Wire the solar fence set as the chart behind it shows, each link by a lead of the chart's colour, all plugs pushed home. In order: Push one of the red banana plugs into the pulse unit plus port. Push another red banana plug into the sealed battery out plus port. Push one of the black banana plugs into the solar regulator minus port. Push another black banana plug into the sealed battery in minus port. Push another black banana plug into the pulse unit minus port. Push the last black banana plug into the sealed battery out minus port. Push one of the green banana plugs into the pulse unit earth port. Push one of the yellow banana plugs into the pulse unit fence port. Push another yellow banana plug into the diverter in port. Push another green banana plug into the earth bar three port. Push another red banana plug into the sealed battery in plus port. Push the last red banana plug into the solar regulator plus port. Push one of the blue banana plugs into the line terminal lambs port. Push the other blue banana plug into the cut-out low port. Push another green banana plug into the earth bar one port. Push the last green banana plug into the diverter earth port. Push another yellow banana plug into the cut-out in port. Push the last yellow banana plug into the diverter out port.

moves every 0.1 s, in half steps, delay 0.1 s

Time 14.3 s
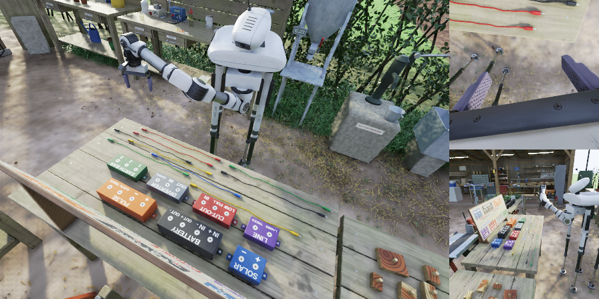C545 R400644499500600500401500512110e477622471

hold
R500496500
R500486500e500486500
R500472500e500472500
R500458500e500460500
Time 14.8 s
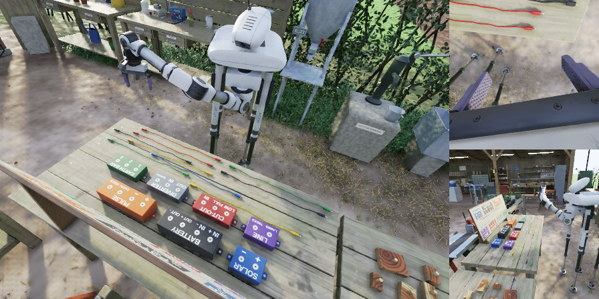C545 R400641499500600500401500512110e477621471

R500450500e499454504
R500448500e499452504
R500450500e500454502
R500454500e500454500
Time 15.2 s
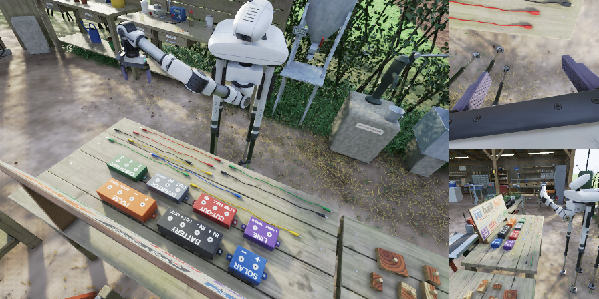C545 R400631499500600500401500512110e477612472

R500458500e500454500
R500458500e500456500
R500458500e500458500
R500458500e500458498
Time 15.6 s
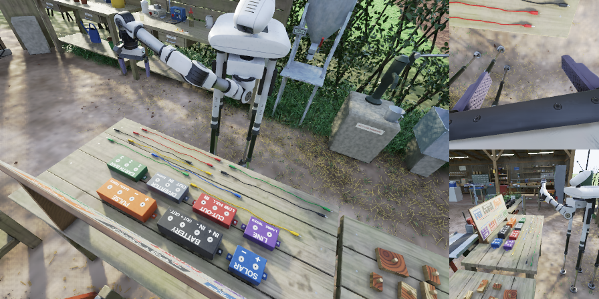C545 R400622499500600500401500512110e477603472

R500456500e500456500
R500456500e500456500
R500458500e500458500
R500462500e500460498
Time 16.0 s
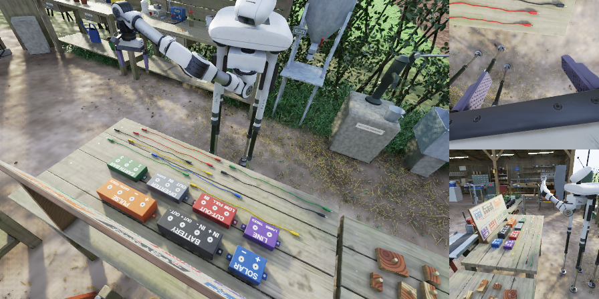C545 R400613499500600500401500512110e477594472

R500470500e501462494
R500482500e501476494
hold
hold
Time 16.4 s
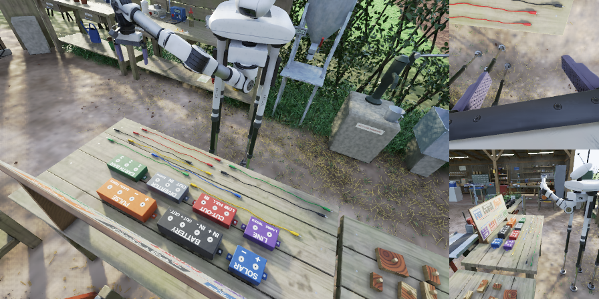C545 R400608499500600500401500512110e477587471

hold
hold
B501501498
R500500500 B505504489
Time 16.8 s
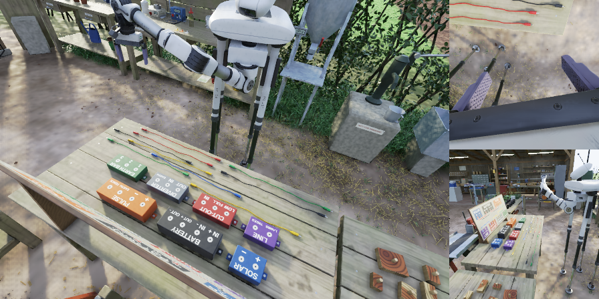C545 R400608499500600500401500512110e477587471

B512510474
B519516456
B526521442
B530523434
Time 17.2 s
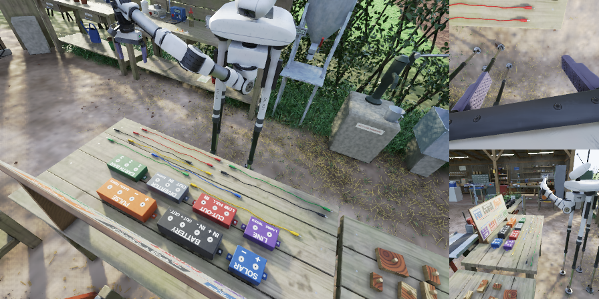C545 R397608506500600500402500520110e473587471

B531523433
B528522438
B524519448
B517514462
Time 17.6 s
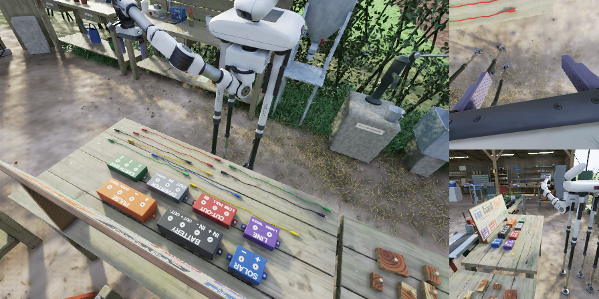C545 R394608519500600500407500536110e462587473

B509507480
hold
hold
hold
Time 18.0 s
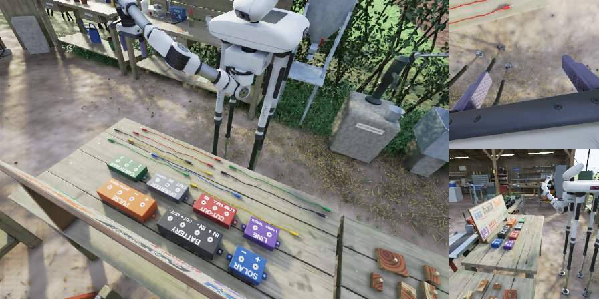C545 R393608525500600500410500543110e457587474

hold
hold
hold
hold
hold
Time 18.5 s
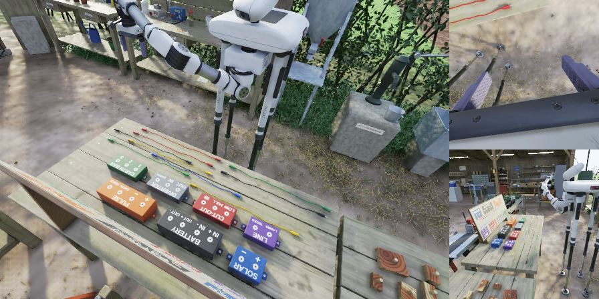C545 R393608525500600500409500542110e457587474

R501502506504498499500
R502504514508496499500
R505508522512494496500e499504496
R508510527515492494500e501504494
R509510537521488493500e501506490
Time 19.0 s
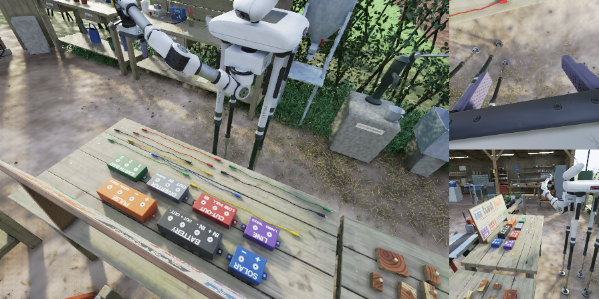C545 R393609527501600505409499540110e457588474

R512510545527486490500e498510488
R516508554531484488500e498510488
R521506560534480483500e500512484
R523500565537474477500e499514482
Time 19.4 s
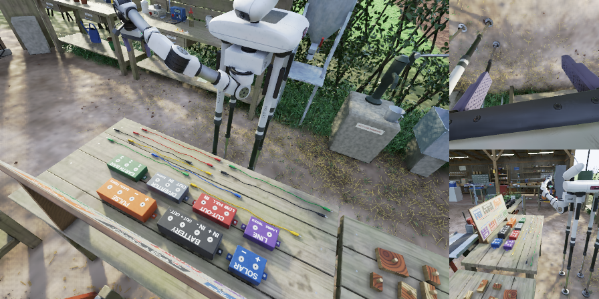C545 R396611536506597522405499531110e457589472

R528492571542472470500e499518480
R531482574544468466500e499520480
R533470574546466457500e501522476
R532456572547462449500e501522476
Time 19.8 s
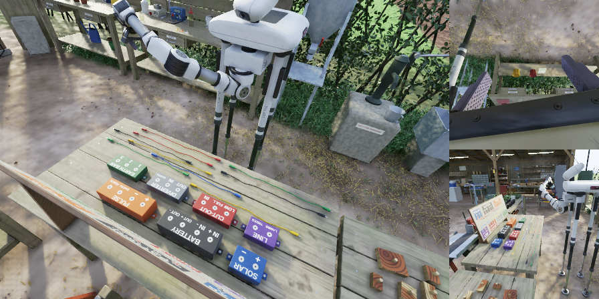C545 R401610550517585550402512514110e457592468

R530442567548460439500e502522473
R525430561549460430500e502526471
R517418550549462420500e502526471
R507410537548462410500e504528469
